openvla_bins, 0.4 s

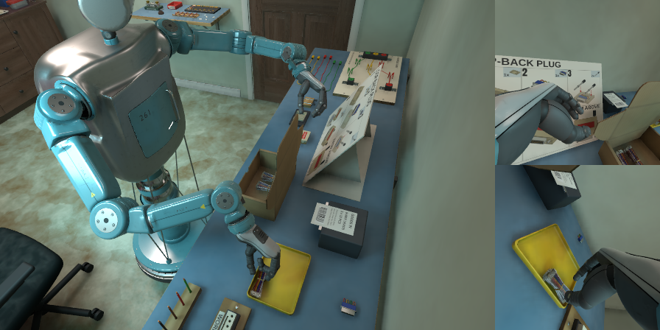R 34 273 751, -10 91 39, 91 24 -33, 14, tips 15 27 124, 16 67 125, 6 44 74. L 201 -178 986, -27 96 -3, -92 -24 32, 26, tips 15 -26 125, 21 -67 125, 4 -67 125. Base. Camera 783, -6 -70 -71

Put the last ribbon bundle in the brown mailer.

130 144 144 128 128 128 37 128 128 128 128 128 128 128 128 128 128 128 128 128 128 128 68 128 128 128 128 128 128 128 128 128 128 128 128
